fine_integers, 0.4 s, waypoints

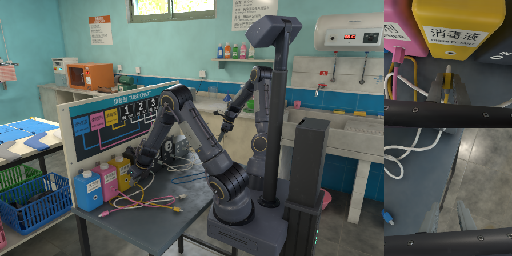R 419 -428 115, 33 14 -93, 39 -92 0, 30. L 561 176 59, 50 0 -87, 1 -100 0, 17. Base. Camera -293 976 691, 52 -80 -31, -84 -54 -1
41853,-42751,11526,-29632,-6077,-5448,3048,56116,17593,5901,30330,135,8136,1660,0,0,0

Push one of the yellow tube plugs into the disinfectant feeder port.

41810,-42728,11531,-29655,-6042,-5435,2948,58186,17485,5747,30109,182,9215,841,37,-3,9
